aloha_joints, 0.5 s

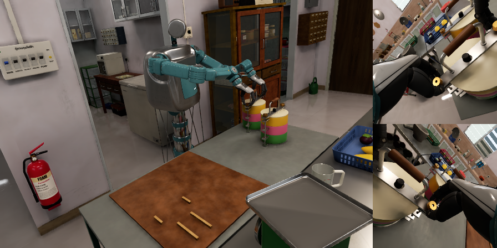R joints 85 11 -97 85 44 -79 91, 545 -16 200, 0 -1 -100, 99 -15 0, 25, tips 14 27 124, 24 67 125, 7 67 125. L joints 48 30 -41 95 32 -79 31, 564 182 200, 0 0 -100, -99 15 0, 25, tips 16 -26 124, 24 -66 126, 6 -67 126. Torso joints 395. Base. Camera 985 -1461 714, -50 78 -38, 86 49 -11
[0.838, 0.515, -0.720, 1.666, 0.553, -1.376, 0.536, 0.27, 0.016, -0.026, 0.124, 0.024, -0.066, 0.126, 0.006, -0.067, 0.126, 1.482, 0.198, -1.695, 1.488, 0.772, -1.377, 1.580, 0.26, 0.014, 0.027, 0.124, 0.024, 0.067, 0.125, 0.007, 0.067, 0.125, 0.395, 0.000, 0.000, 0.000]

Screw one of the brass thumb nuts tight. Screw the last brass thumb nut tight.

[0.888, 0.214, -0.732, 1.490, 0.023, -1.883, 1.310, 0.28, 0.015, -0.026, 0.124, 0.024, -0.067, 0.126, 0.006, -0.068, 0.125, 1.539, 0.386, -1.757, 1.456, 1.253, -0.733, 0.421, 0.28, 0.015, 0.026, 0.124, 0.024, 0.068, 0.125, 0.007, 0.068, 0.125, 0.395, 0.000, 0.000, 0.000]
